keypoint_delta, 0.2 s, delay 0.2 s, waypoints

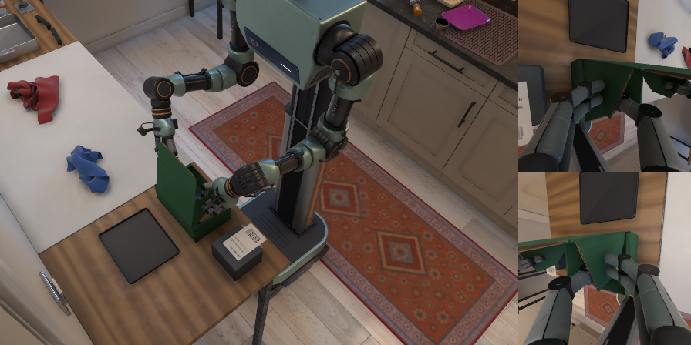R -226 1112 871, 11 82 -56, -60 50 62, 2, tips 0 -11 146, 12 8 146, -12 9 147. L -97 1111 723, -54 82 20, -52 -51 68, 3, tips 0 11 146, 12 -8 147, -12 -9 147. Base. Camera 1281, 4 80 60, 100 -5 0

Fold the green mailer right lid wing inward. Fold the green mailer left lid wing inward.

R532541530463476470464470460t500511496i500497499m500490496 L533541527466477468456470470t500489495i500504499m500509497 B500500500
